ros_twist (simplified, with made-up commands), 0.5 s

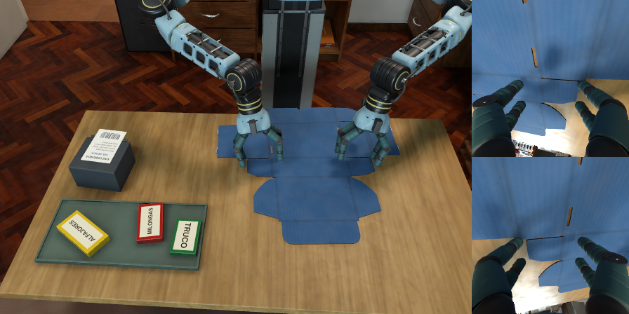R 540 -121 29, 25 20 -95, -7 98 19, 81, tips 18 -48 132, 19 48 131, -19 48 131, -19 -48 131. L 537 130 29, 26 -20 -95, 4 98 -19, 80, tips 19 48 131, 19 -48 131, -19 -48 131, -19 49 131. Base. Camera 1279 -147 802, -69 -4 -73, -3 100 -2

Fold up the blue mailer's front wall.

right_twist: {linear: {x: 0.000, y: -0.001, z: 0.040}, angular: {x: 0.00, y: 0.00, z: 0.00}}
right_gripper: {position: 0.082}
right_thumb: {thumb_x: -0.001, thumb_y: 0.000, thumb_z: -0.002}
right_index: {index_x: 0.000, index_y: 0.000, index_z: 0.000}
right_middle: {middle_x: 0.000, middle_y: 0.000, middle_z: 0.000}
right_ring: {ring_x: 0.000, ring_y: 0.000, ring_z: 0.000}
left_twist: {linear: {x: -0.001, y: -0.001, z: 0.041}, angular: {x: 0.00, y: 0.00, z: 0.00}}
left_gripper: {position: 0.081}
left_thumb: {thumb_x: 0.000, thumb_y: 0.003, thumb_z: 0.000}
left_index: {index_x: 0.000, index_y: 0.000, index_z: 0.000}
left_middle: {middle_x: 0.000, middle_y: 0.000, middle_z: 0.000}
left_ring: {ring_x: 0.000, ring_y: 0.000, ring_z: 0.000}
cmd_vel: {linear: {x: 0.000, y: 0.000}, angular: {z: 0.000}}
